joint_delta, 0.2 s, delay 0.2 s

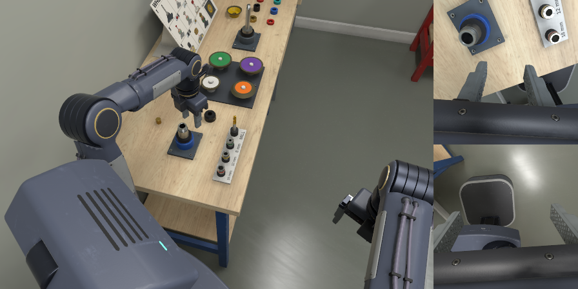R joints -6 9 16 85 -21 94 22, 401 -195 327, 0 0 -100, 0 -100 0, 110. L joints -1 13 -18 88 -16 75 -13, 427 378 216, -1 0 -100, 0 -100 0, 46. Torso joints 521. Base. Camera 15 -172 1030, 40 42 -81, 71 -71 -3

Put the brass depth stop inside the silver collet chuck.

L630572466429551453342500 B500500500
